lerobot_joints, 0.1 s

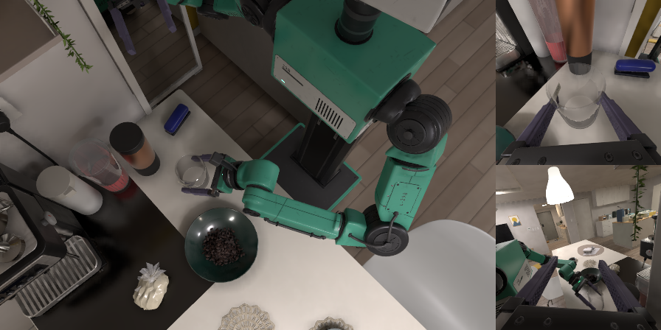R joints -10 46 52 109 -45 95 -33, 316 -272 383, 36 93 -10, 88 -37 -29, 80. L joints 30 30 -59 108 -142 42 4, 405 -124 41, 44 -69 -58, -84 -54 0, 79. Torso joints 812. Camera 498 192 970, -22 -24 -95, -72 69 0
{"right_j1.pos": -10.1, "right_j2.pos": 45.6, "right_j3.pos": 51.7, "right_j4.pos": 108.6, "right_j5.pos": -45.1, "right_j6.pos": 94.6, "right_j7.pos": -33.3, "right_grip.pos": 100, "left_j1.pos": 29.6, "left_j2.pos": 30.0, "left_j3.pos": -58.9, "left_j4.pos": 108.1, "left_j5.pos": -142.1, "left_j6.pos": 42.1, "left_j7.pos": 3.7, "left_grip.pos": 98, "t1.pos": 812.2}

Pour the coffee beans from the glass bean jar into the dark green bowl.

{"right_j1.pos": -10.1, "right_j2.pos": 45.6, "right_j3.pos": 51.7, "right_j4.pos": 108.6, "right_j5.pos": -45.1, "right_j6.pos": 94.6, "right_j7.pos": -33.4, "right_grip.pos": 100, "left_j1.pos": 29.6, "left_j2.pos": 30.0, "left_j3.pos": -58.9, "left_j4.pos": 108.1, "left_j5.pos": -142.1, "left_j6.pos": 42.1, "left_j7.pos": 3.7, "left_grip.pos": 100, "t1.pos": 812.2}
